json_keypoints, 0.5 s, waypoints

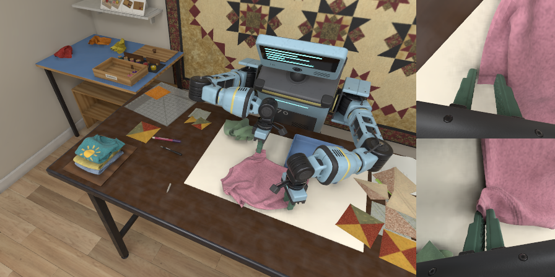R 406 -51 46, 16 0 -99, 99 4 16, 5. L 605 138 23, -2 0 -100, -80 -60 1, 27. Base. Camera 1265 152 900, -65 -35 -68, -46 89 -1
{"right": {"points": [387.2, -51.0, 164.2, 394.3, -51.8, 43.8, 418.5, -50.9, 47.7]}, "left": {"points": [607.0, 138.5, 142.9, 586.2, 124.2, 23.3, 624.1, 152.4, 22.6]}, "base": [0.0, 0.0, 0.000]}

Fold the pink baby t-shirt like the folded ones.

{"right": {"points": [387.2, -51.0, 164.2, 393.3, -51.7, 43.6, 419.5, -50.8, 47.9]}, "left": {"points": [606.9, 138.7, 134.3, 586.5, 124.5, 14.6, 623.8, 152.4, 14.0]}}
